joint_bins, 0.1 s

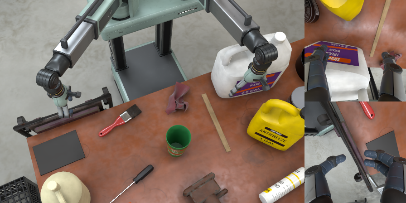R joints 43 101 165 4 -105 -20, 467 -540 159, -1 9 -100, 92 -38 -4, 40, tips 0 -30 135, 12 27 130, -12 27 130. L joints 0 103 229 0 -103 90, 683 170 195, 0 0 -100, 0 -100 0, 126, tips 0 75 145, 12 -74 147, -12 -74 147. Torso joints 681. Camera 1124 -434 1362, -41 16 -90, 38 93 0

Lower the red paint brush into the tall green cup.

125 126 130 129 129 164 89 128 130 127 128 128 128 128 128 128 128 128 128 128 128 128 255 128 128 128 128 128 128 128 128 128 128
